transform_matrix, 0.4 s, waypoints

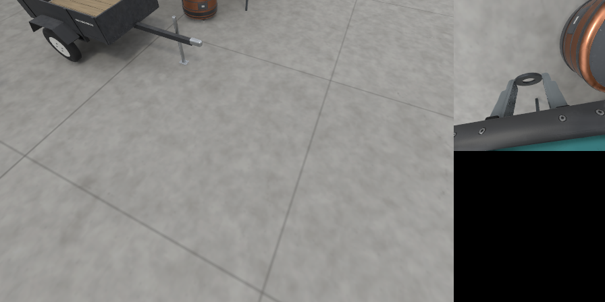R -177 -528 794, 0 0 -100, 10 99 0, 42. Base. Camera -3080 -2258 1798, 42 23 -88, 49 -87 0
matrix: -0.995 0.102 -0.005 -0.177 0.102 0.995 0.000 -0.528 0.005 0.000 -1.000 0.794; gripper: 0.042
base: 0.000 0.000 0.000

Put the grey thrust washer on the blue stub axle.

matrix: -0.990 0.143 0.005 -0.095 0.143 0.990 0.001 -0.550 -0.005 0.001 -1.000 0.882; gripper: 0.032
